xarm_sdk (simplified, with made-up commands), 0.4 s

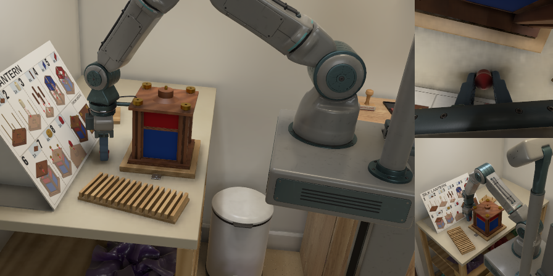R 616 24 14, 1 0 -100, -42 91 -1, 25. Base. Camera 171 1045 619, 14 -89 -44, -98 -20 8
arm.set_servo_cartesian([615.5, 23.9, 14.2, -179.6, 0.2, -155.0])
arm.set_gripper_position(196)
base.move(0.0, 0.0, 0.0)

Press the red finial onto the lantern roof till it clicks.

arm.set_servo_cartesian([615.4, 23.7, 24.1, -179.7, 0.3, -155.0])
arm.set_gripper_position(121)
